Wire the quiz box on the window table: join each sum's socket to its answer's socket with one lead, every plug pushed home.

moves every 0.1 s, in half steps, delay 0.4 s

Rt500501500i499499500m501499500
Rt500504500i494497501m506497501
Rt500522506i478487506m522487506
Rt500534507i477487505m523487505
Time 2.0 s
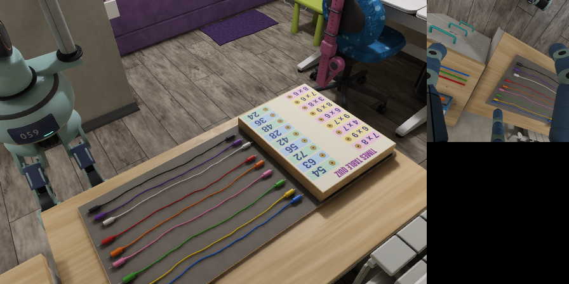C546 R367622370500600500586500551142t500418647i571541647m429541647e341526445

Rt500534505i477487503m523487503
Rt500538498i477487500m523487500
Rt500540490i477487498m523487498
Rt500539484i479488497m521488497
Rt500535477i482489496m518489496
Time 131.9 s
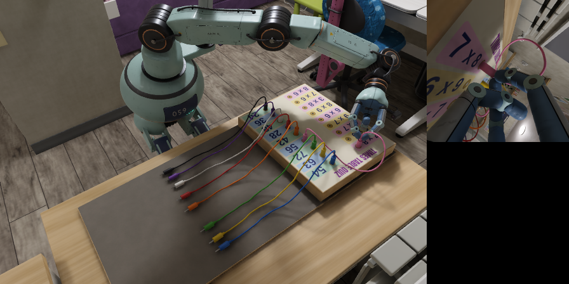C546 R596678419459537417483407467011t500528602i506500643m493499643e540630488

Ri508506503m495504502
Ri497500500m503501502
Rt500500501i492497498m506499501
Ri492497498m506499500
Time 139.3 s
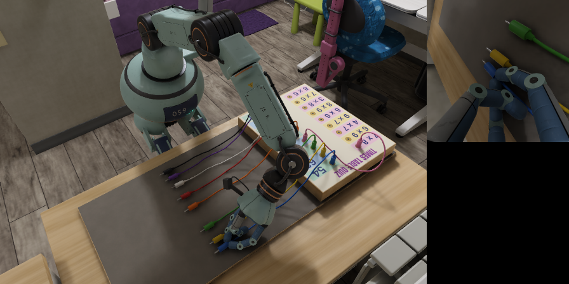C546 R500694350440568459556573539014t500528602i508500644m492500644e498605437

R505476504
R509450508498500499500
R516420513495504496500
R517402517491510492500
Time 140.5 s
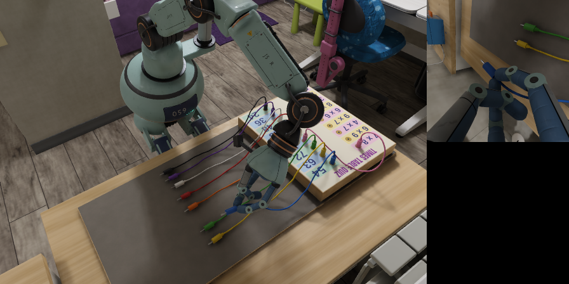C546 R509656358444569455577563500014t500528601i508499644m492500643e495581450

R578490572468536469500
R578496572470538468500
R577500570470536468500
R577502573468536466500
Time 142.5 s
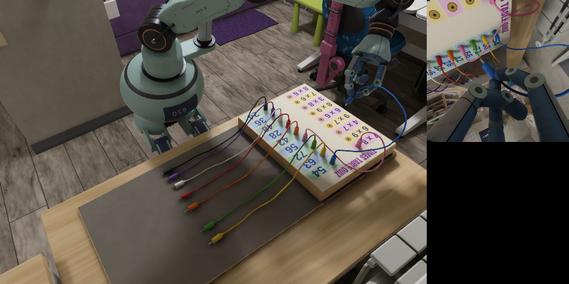C546 R590647432461570440486432428014t500528601i508499643m492500643e531597488

R474562456500500497500
R469532449
R474512456
R481504469
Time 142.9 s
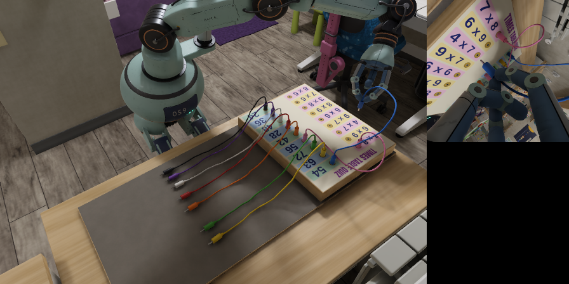C546 R598665438463570439465428440014t500528601i508499643m492500643e536608490

R491500485
R498500496
hold
hold
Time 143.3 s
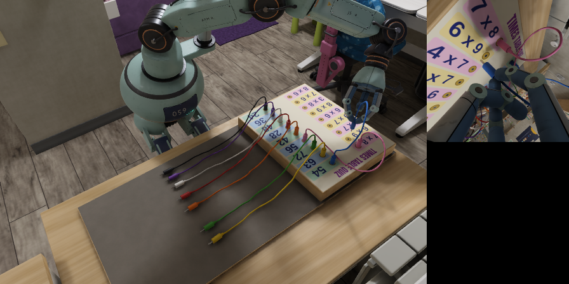C546 R591672427464570439464429440014t500528601i508499643m492500643e533604484

hold
hold
hold
hold
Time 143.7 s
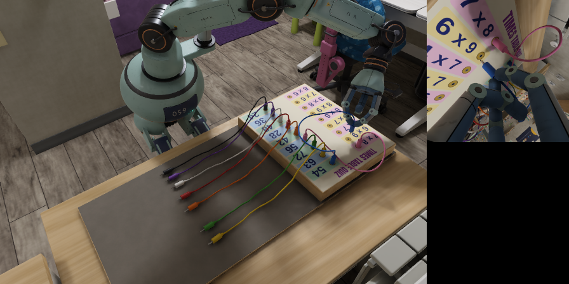C546 R591672427464570439464429440014t500528601i508499643m492500643e533603484

hold
hold
hold
hold
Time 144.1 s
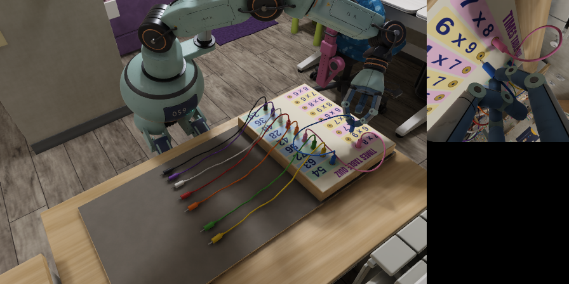C546 R591672427464570439464429440014t500528601i508499643m492500643e533603484

hold
hold
hold
R498508496495502503500
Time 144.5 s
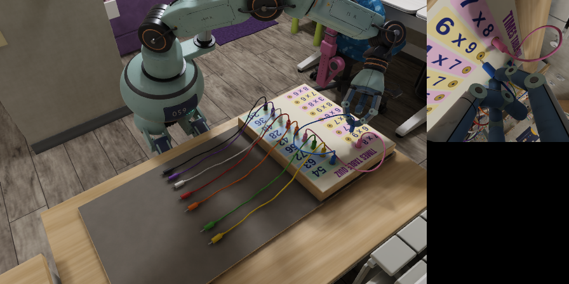C546 R591672427464570439464429440014t500528601i508499643m492500643e533603484

R498516493488504506500
R495518493
R492514494
R493512497
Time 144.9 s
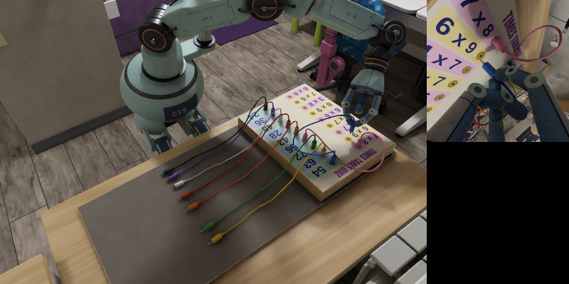C546 R591672427463570438464428440014t500528601i508499643m492500643e534605484

R498512499
hold
R500506500
hold
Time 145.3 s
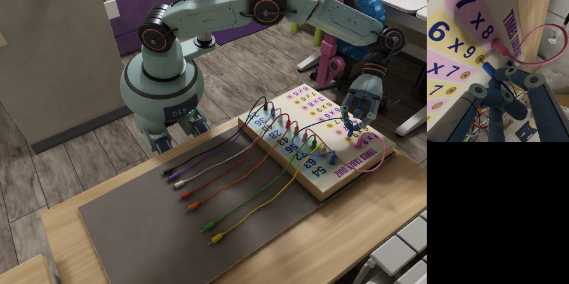C546 R590675425461566436465425444014t500528601i508499643m492500643e534607484

hold
hold
hold
R502510501
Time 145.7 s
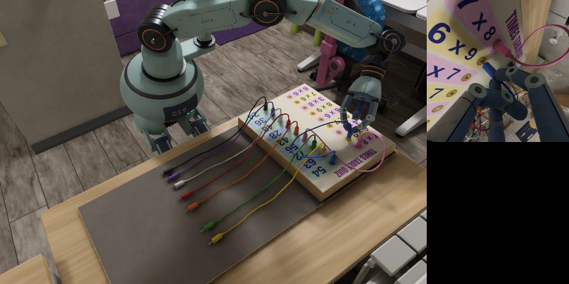C546 R590676425461566435465425445014t500528601i508500644m492500643e534607484

R503516503
R503520503
R503522503
R503522503
R502522504i490494494m510494494
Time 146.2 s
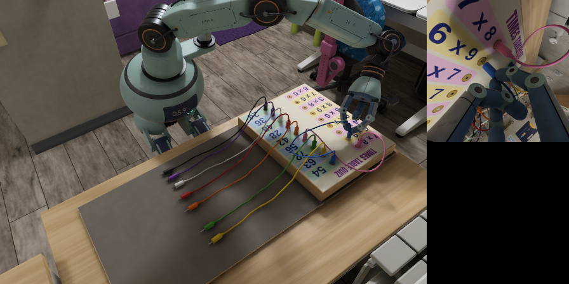C546 R590677425461566435465425445014t500528601i508501644m492501644e535608484

R500516503
R502512501t500500501
R500502497
R497492495
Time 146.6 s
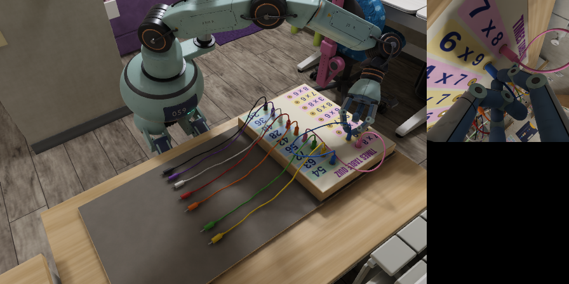C546 R591679426461565435465424445015t500528601i508504644m492504644e535610485

R497492495
hold
R500498500t500500499i490498494m510497494
Ri489497493m511497493
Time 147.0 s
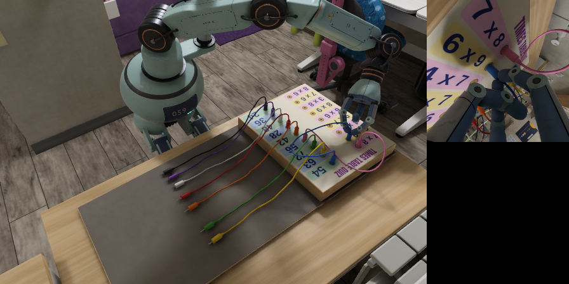C546 R591679426461565435465424445014t500528602i509502644m492502644e535609484

Ri506503502m494504502
Ri511507503m490507503
Ri513509503m487509503
Rt500500501i505505502m495505502
Ri496501501m503501501
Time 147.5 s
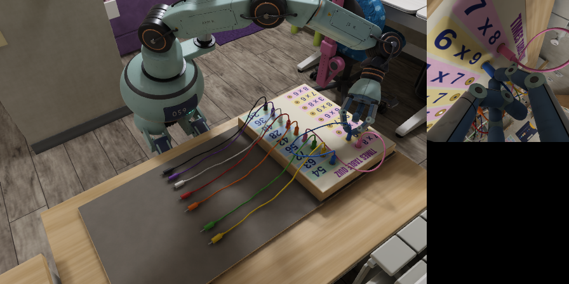C546 R590678425461566436465425444015t500528601i509499643m491499643e535609484

Ri492499501m507499501
Ri493499500m507499500
hold
hold
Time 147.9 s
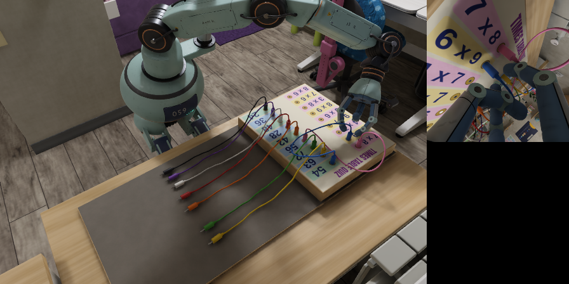C546 R590678426461566436465425444028t500528602i518506646m483507646e535609484

Ri499500500
hold
hold
hold
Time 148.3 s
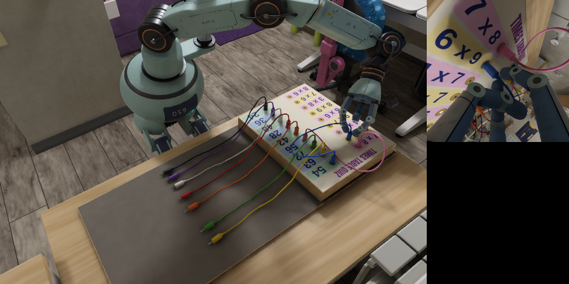C546 R590678426461566436465425444019t500528602i511505647m489506646e535609484

R504478511
R508454519
R500426516503496505500
R485408506507492511500
R459406493514482521500
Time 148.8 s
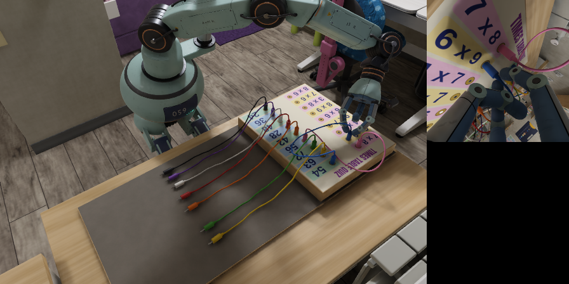C546 R591676426461566436465425444019t500528602i511505647m489506646e535608485

R440420482522472533500
R429444476527470537500t500500499
R422466473527468537500
R415482472528466538500t500500499
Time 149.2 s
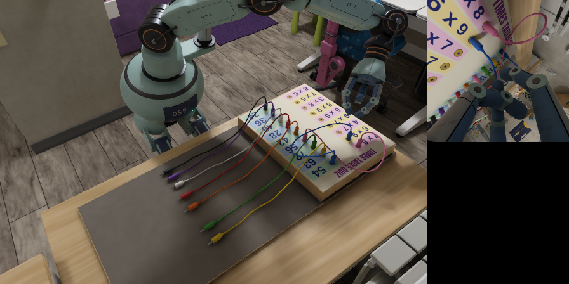C546 R587658428460566436476426438019t500528602i511505647m489506646e530595485

R413492473528468538500
R415496472528468538500t500500501
R413498471529468537500
R410498471531468535500
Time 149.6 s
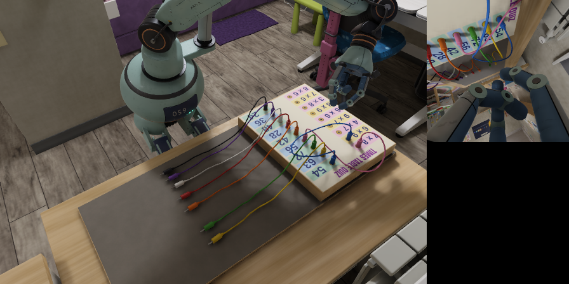C546 R570650422457567439514438422019t500528601i511505647m489506646e518579482

R413500473531468535500
R415500472531466535500
R415498472532468534500
R413498471532468534500t500500499
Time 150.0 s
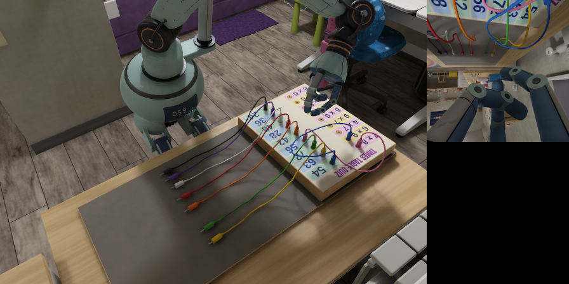C546 R548649415453567443551469420019t500528602i511505647m489506646e506569479

R412500472532466534500
R412500472532466534500
R415498472533466532500
R413500471535466533500
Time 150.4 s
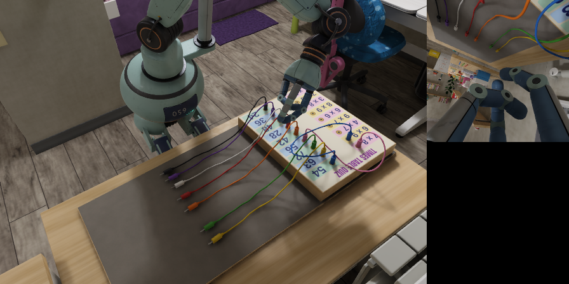C546 R531649410450568447572499431019t500528602i511505647m489506646e496562477

R415504472533466532500t500500501
R416514473534466531500
R418524474534466531500
R424536477534466531500
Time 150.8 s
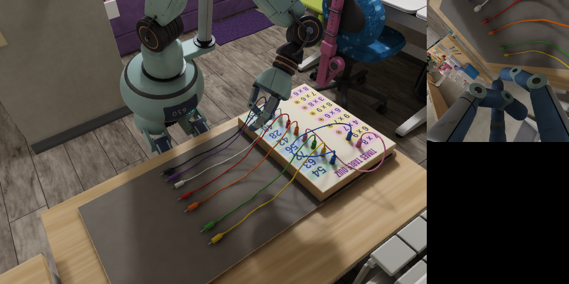C546 R511649404446568450583533456019t500528601i511505647m489506646e487557476

R428550478536466529500
R441562480534466528500t500500499
R450574482535466526500
R457586486534470525500t500500499
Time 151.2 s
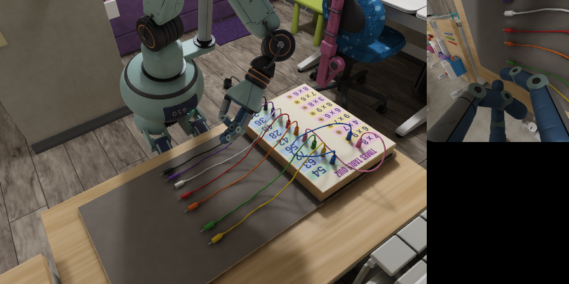C546 R493655398443568454580560490019t500528602i511505647m489506646e482556474

R462590490529474521500
R469580490518482512500
R475568493508490506500t500500501
R483550496503496503500
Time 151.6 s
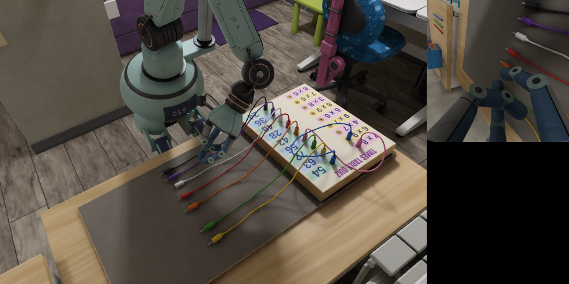C546 R481671395440568458564572526019t500528601i511505647m489506646e484562465

R487534497
R494516498
hold
Rt500500499
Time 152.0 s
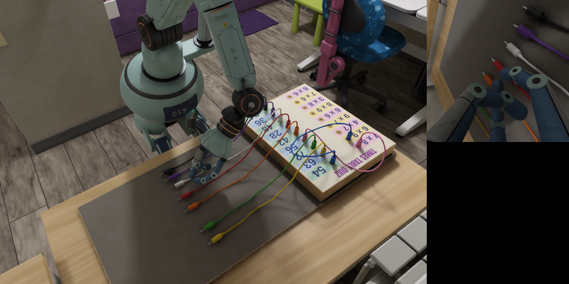C546 R476686393439568459556573538019t500528602i511505647m489506646e487570456

hold
R500500497
R495512481500504500500
R491522467500506500500t500500501
R493522477
R498516493
